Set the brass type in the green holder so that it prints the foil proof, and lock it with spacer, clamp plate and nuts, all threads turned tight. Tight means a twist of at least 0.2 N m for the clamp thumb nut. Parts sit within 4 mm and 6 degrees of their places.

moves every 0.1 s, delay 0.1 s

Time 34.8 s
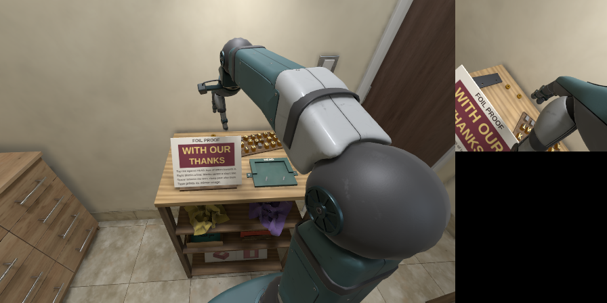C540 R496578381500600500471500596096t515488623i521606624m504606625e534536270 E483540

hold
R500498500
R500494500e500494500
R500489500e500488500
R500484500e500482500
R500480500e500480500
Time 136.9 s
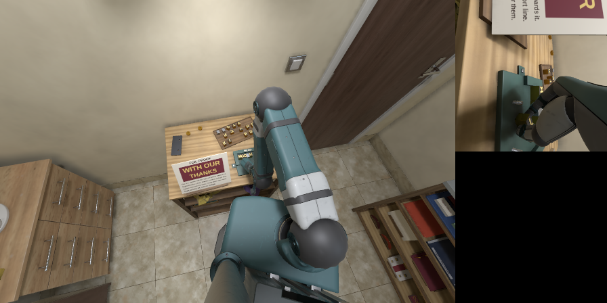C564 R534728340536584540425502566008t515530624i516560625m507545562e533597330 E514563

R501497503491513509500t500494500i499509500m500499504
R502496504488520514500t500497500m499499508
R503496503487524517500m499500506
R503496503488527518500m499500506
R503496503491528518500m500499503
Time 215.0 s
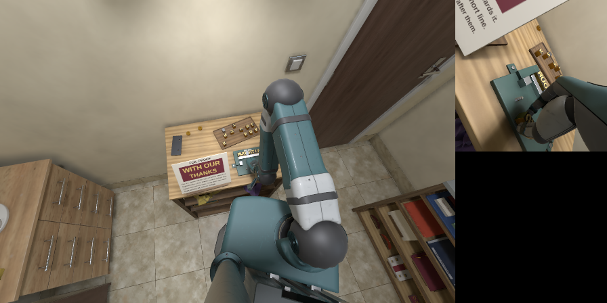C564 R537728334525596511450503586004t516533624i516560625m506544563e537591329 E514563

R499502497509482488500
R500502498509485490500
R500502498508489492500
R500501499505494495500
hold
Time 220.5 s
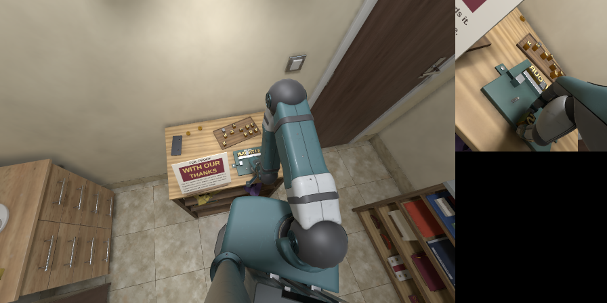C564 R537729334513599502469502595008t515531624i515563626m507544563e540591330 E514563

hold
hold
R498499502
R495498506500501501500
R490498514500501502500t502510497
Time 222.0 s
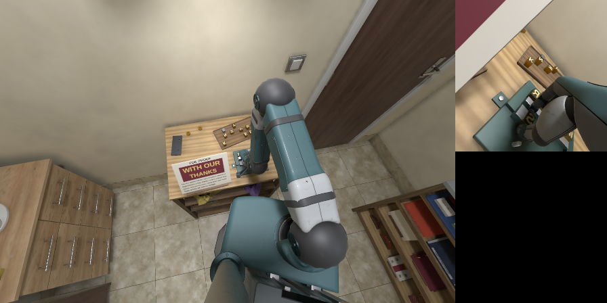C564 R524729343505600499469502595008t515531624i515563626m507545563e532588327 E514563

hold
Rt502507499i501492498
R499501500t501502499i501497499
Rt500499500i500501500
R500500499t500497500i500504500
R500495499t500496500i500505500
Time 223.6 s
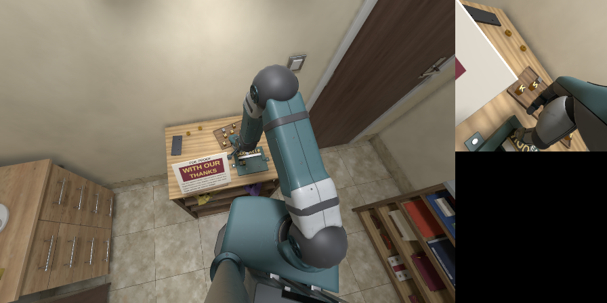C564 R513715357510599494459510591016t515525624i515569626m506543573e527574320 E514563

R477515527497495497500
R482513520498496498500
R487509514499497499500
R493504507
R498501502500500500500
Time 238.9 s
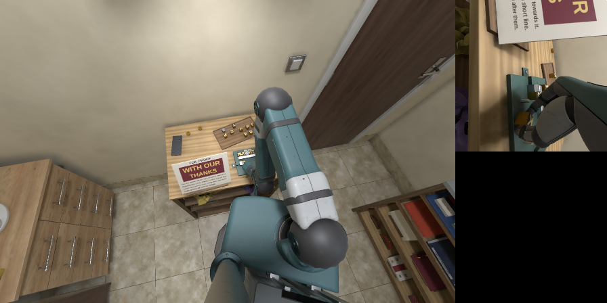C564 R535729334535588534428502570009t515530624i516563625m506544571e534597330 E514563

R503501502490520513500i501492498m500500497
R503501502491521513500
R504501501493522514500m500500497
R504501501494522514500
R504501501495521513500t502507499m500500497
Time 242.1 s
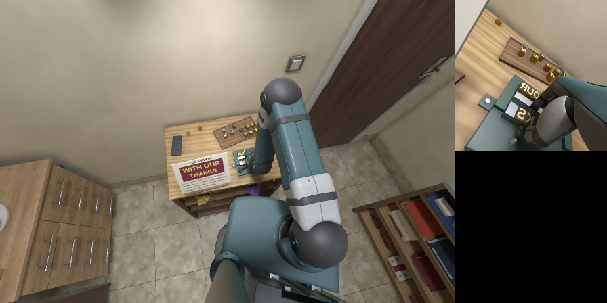C564 R528729344493600497491502600011t514528624i515564625m507545563e536589328 E514563

R500483499t501498500m500499503
R499479502i500501500m500499506
R493480515501497499500i500501500m500500507
R485485530501493497500
R479491543501490495500m500500502
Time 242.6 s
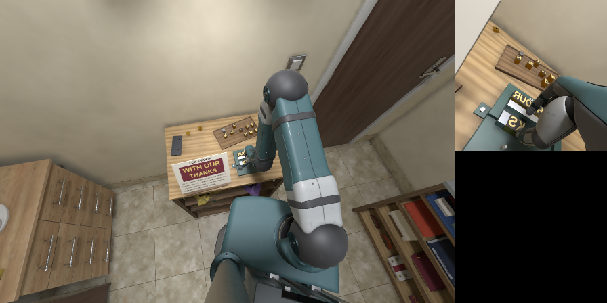C564 R527720346493600498490501599015t515526624i515568626m507544568e536580325 E514563

R475495550501488494500m500500502
R473498551502488494500
R472499550503487494500m500500502
R470503547505484492500m499500502
R468507540506481491500
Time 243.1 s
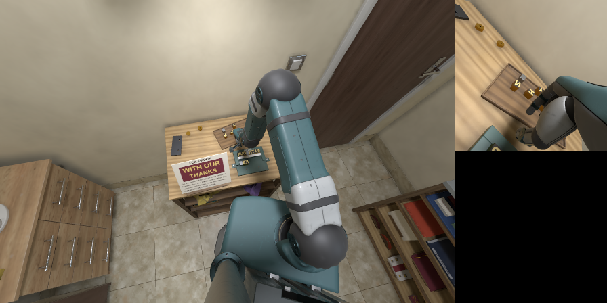C564 R515718371504600500469501595016t515526624i515568626m507544571e531579324 E514563

R471509528506481491500m500500502
R476510516506483492500
R482509508506487494500
R488508503505491496500m500500501
R494504501503495498500
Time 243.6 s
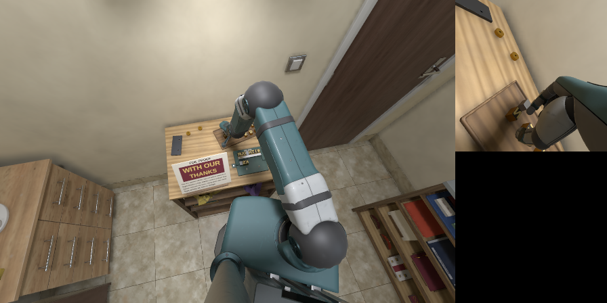C564 R502722385517598514441499581016t515526624i515569626m507544573e524589325 E514563

hold
hold
hold
R497504503t500502500i500497499
R495509506t501506499i501493498m500500498
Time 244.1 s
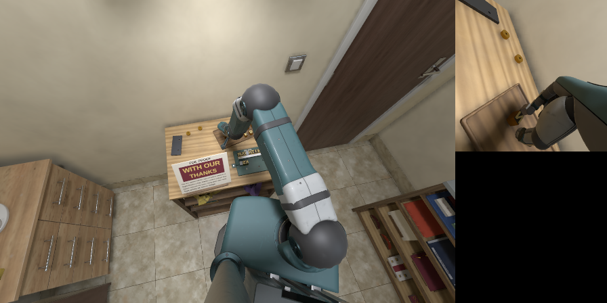C564 R500723386519597517438498578016t515526624i515568626m506544574e523590325 E514563

R496512505t500501500i500497500m500499500
R498513502t501504499i501496499m500500499
R499511501t500497501i499504501m500500502
R500508500
R500504500t500497501i499504501
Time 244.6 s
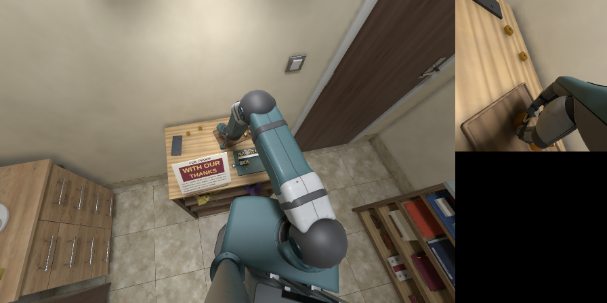C564 R498729388518597517438498578012t515528624i516565625m507544574e522597326 E514563

Ri500501500
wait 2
Rt500506500i500496500
hold
Rt500506500i500496500
Rt500503500
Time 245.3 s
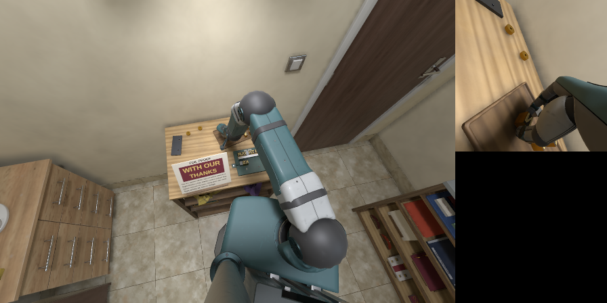C564 R499730388518597517438498578010t515529625i515565625m507544575e522598326 E514563

Rt500504499i500496499m500500499
Rt501507498i501492498m500500497
Rt501509497i502491497
R500495500t501510497i502490497m500500497
R500488500m500500497
R500478499m500500497
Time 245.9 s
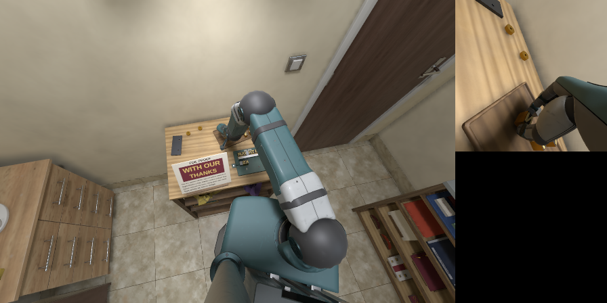C564 R499730388518597517438498578008t515531624i516564625m507544572e522597326 E514563

R502469498m500500497
R508463489
R516463477499501499500m500500497
R526473464498502499500
R533486455498503499500m500500497
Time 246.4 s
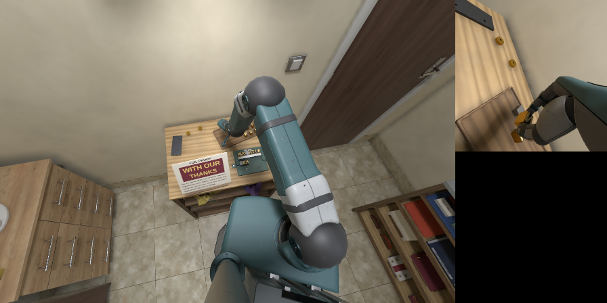C564 R502714383519597517438498579007t515531624i516564625m507544568e524581322 E514563

R536495451498504500500
R536499450498505500500m500500497
R536502450498505499500
R537506450498505499500
R537510451498506499500
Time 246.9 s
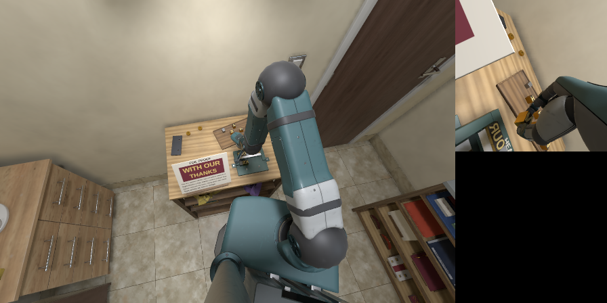C564 R518710360520597513444501583007t515531624i516564625m507544564e531570319 E514563

R535514453498506499500
R529520461499506500500
R521527471499505500500
R513530484
R505527495
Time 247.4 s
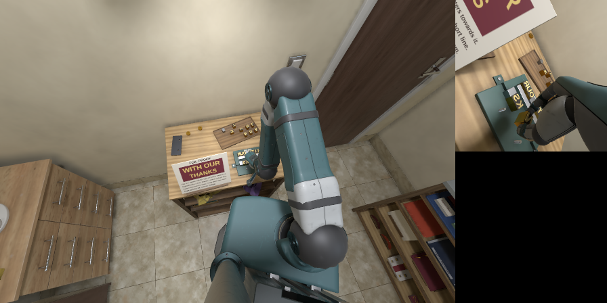C564 R535719335522597508453503588007t515531624i516564625m507544563e537580326 E514563

R502519499
R501512500499501500500
R501506502498508505500
R501502502496515509500
R502501502495521513500
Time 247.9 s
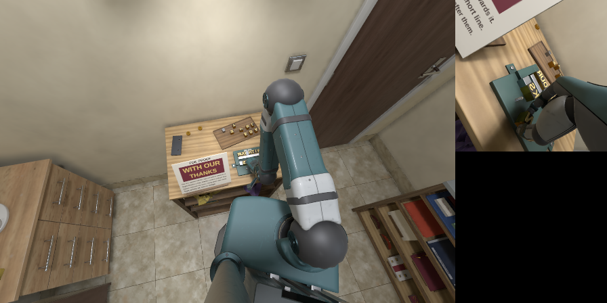C564 R537728334520598506458503591008t515531624i516563625m507544563e538590329 E514563

R503502501496524515500
R504502501497526516500
R504501500498526516500
R504502499500526516500t503510497i500492498m500501500
R504502499502525517500
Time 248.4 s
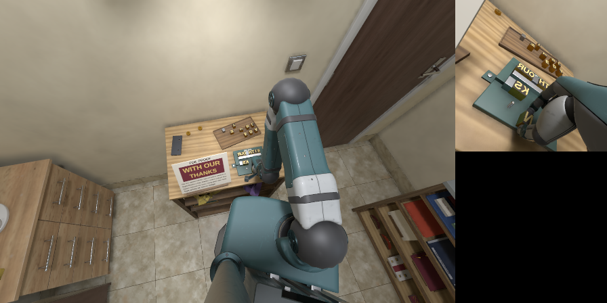C564 R537729334493600496498503600007t514531624i516563625m507544563e542590330 E514563

R503502498503525517500
R503502497504524517500
R503502497506521516500
R502503498506518515500
R501503498506515513500
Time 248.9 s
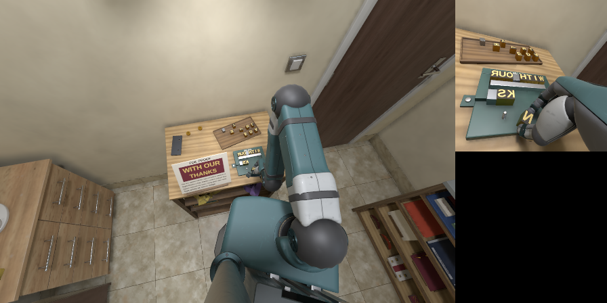C564 R537729333465593512539503592008t515532624i515564625m507545563e546598332 E514563

R501503498506512511500
R500502499504507507500
hold
hold
R500501500
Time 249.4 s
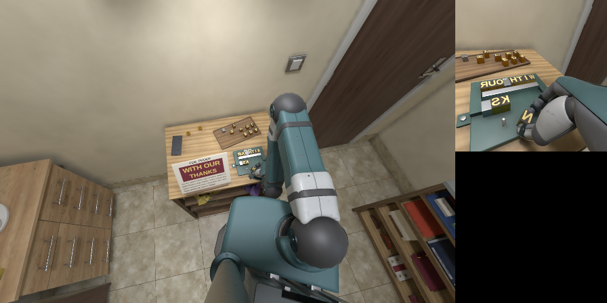C564 R537729333454585526554503584008t516532624i515564625m507545563e546606333 E514563

Rt501507499i501493499
Rt500502500i500498500
Rt500499500i500501500
R500500500t500497500i500503500
R500499500499499499500t500495500i500505500
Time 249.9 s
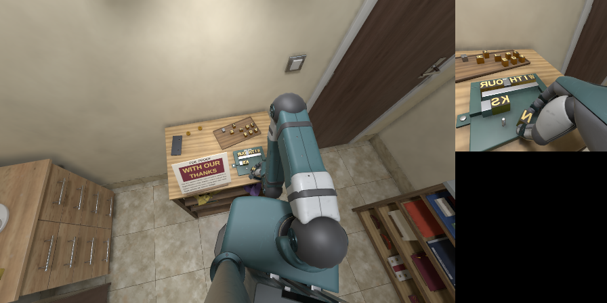C564 R537729333454585526554503584009t516531625i515564625m507545563e546606333 E514563

R499498501497494494500t499493500i500506500m500498503
R498496502494487488500i500503500m500498507
R497495503492480483500m499499509
R497495503492475480500t500499500
R497495503494473479500m500501504
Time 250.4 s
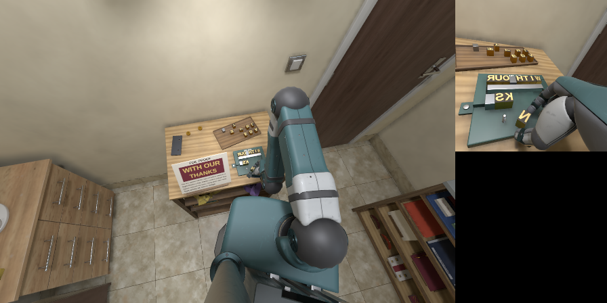C564 R537728333465593512539503592018t515523624i515570625m507543569e545598331 E514563

R497496502496471479500m500500502
R497498501499470480500m500500502
R496499501501469480500
R496500500503469480500
R497501498505469481500
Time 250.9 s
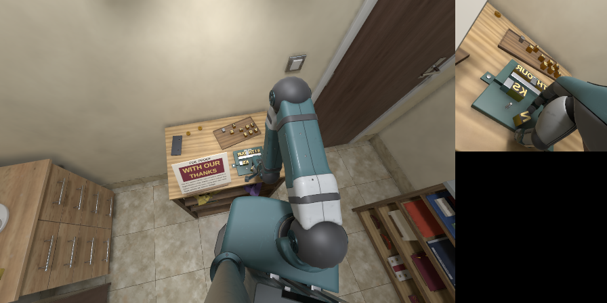C564 R537727334497600498493502600019t515523624i515570625m506543573e542588329 E514563

R497503497508471481500
R497504497510472482500
R498503497509477485500
R499502497508484489500
R499501498505491494500
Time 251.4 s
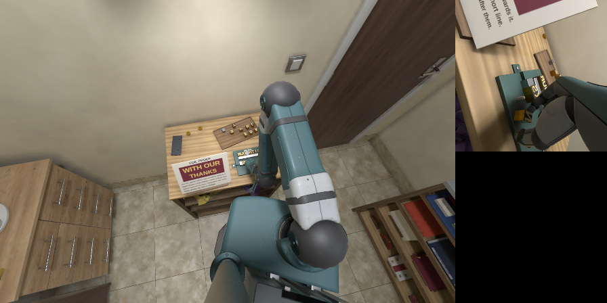C564 R537728334528594518443502582019t515523624i515570625m506543574e536593329 E514563

hold
hold
hold
R498501501t500505500i500495500
R496501502500499500500
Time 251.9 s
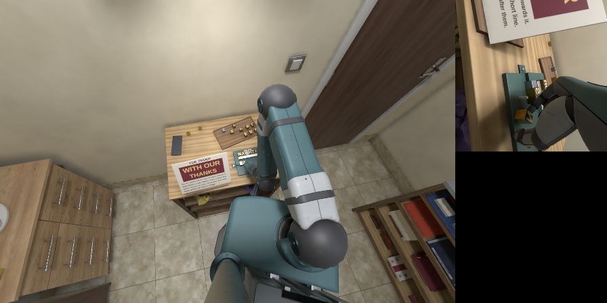C564 R537728333533591526434502575019t515523624i515570625m506543574e535595330 E514563

Rt500505500i500495500
R499500500t500505500i500495500
Rt500504500i500495500
Rt499504500i500495500
Rt500505500i501494500
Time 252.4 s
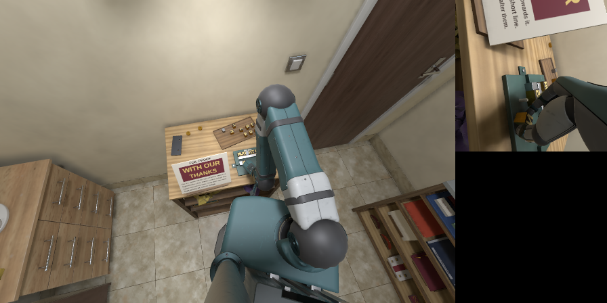C564 R536728334533591527433502575007t515531625i515563626m506543574e534595329 E514563

R500500500499501501500t500505500i501494500
R501501501497507505500t501503499i501496499
R501502502494513509500t501507497i501493497m500500498
R502501502492518512500t501509496i501491496m500500497
R502500502491520513500i501492497
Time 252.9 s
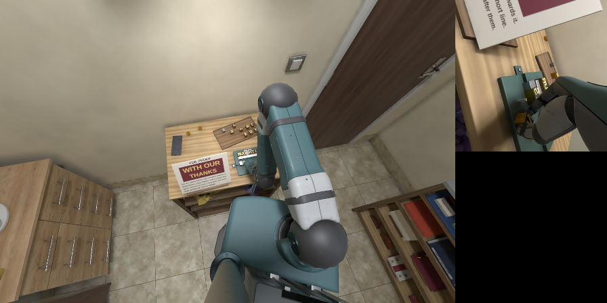C564 R536729334529594520441501581005t515532625i516560626m506543574e536594329 E514563

R502500502492522514500t501510498i501491498m500500497
R502500502494523515500m500500497
R503500502496523515500i501491497m500500497
R503501501497523515500
R503501500498523515500t502510497m500500497
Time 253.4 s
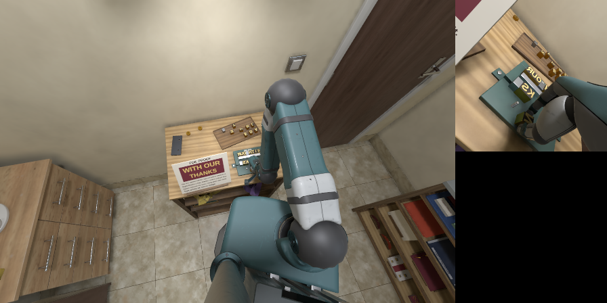C564 R536729334504600499481501598004t515533624i516559626m506544569e540590329 E514563

R503501500499523515500
R503501499501522515500
R503501499502522515500m500500497
R503502498504522516500
R503502498505521516500
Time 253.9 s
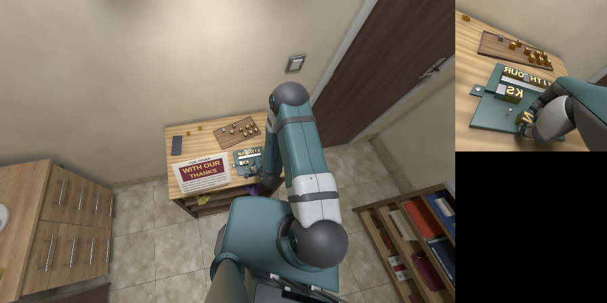C564 R536729334475597504522502597003t515533624i516560625m506544565e543594331 E514563

R503503497506518515500m500501498
R502503497506516514500
R501503497506513512500
R501502498506510510500
R500502499504506506500
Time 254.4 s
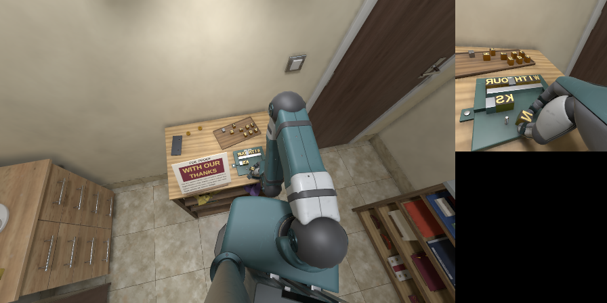C564 R536729334456586524550502587004t516533624i516560625m506545563e545604332 E514563

hold
hold
hold
R500500500t501504499i501495499
Rt500501500i500500501
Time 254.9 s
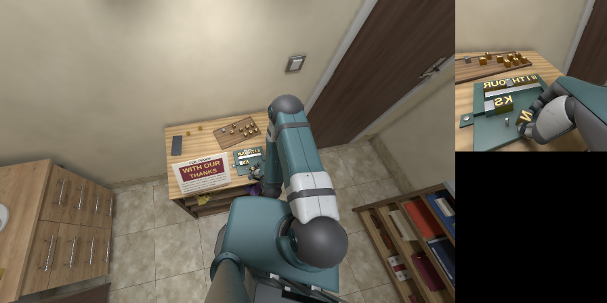C564 R536729334453584527553502585004t516533624i516560625m506545563e545607332 E514563

R500499501t500498500i500502500
R500499501499499499500t500496500i500504500
R499498501497494494500t500490500i500509499m500500502
R498497502494487488500i500509500m500497504
R497496503492480482500t499494500m500499507
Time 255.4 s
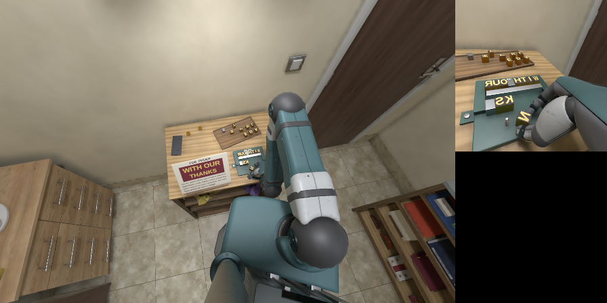C564 R536729334455586524550502587011t516529624i516564626m506545563e545605332 E514563

R497495503492475479500m500500506
R497495502494472478500m500500506
R496495501496471479500m500500505
R496497501498470479500
R496499500500469479500
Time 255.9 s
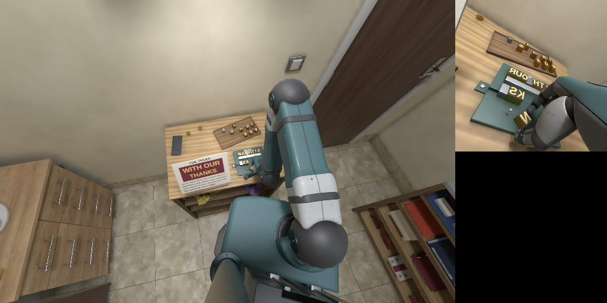C564 R536727334486599500508501600019t515523624i516571626m506543572e542591330 E514563

R496501499503469480500
R496501499506469481500
R496502498508470481500
R497503497510472482500
R498504497510477485500i499500500
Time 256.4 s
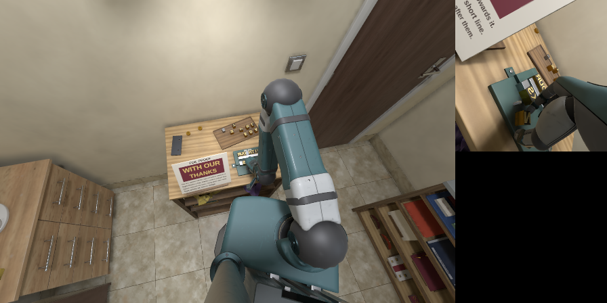C564 R535727334524596513449501586019t515523624i516571626m506543574e537590329 E514563

R498503497508483489500
R499501498505491494500
hold
hold
R499501501t500505500i500494500
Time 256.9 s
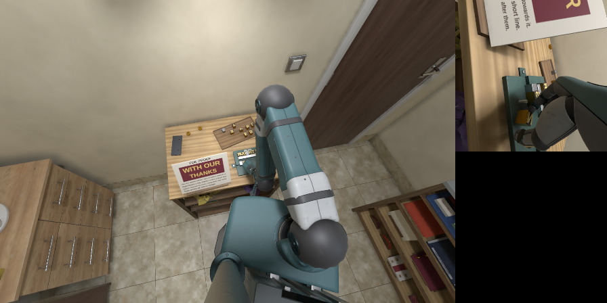C564 R535728334533590528432502574019t515523624i515571626m507543574e534595329 E514563

R497501502
R498501501500499500500t500505500i500493500
Rt500504500i501493500
R500500500t500504500i500495500
Rt500502500i500496499
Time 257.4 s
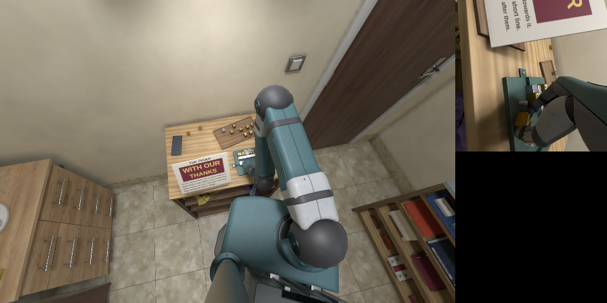C564 R535728334533590528432502573011t515528625i515564626m507543574e533595329 E514563

Rt501506498i501493497m500500498
R500500500499501501500t501509497i502490496m500500497
R501501501496506504500
R502501502493512508500t500510498i501491498m500500497
R503501502492518512500m500500497
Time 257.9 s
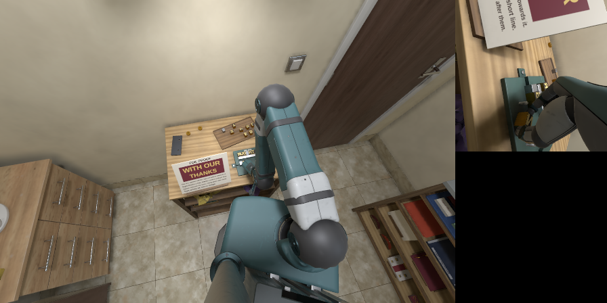C564 R535729334531592525434502575009t516528624i516562625m507543571e534594329 E514563

R504501502492521513500m500500497
R504501502492522514500m500500497
R504501501493522514500
R504501501495521513500t502509498m500500497
R504501500497520512500
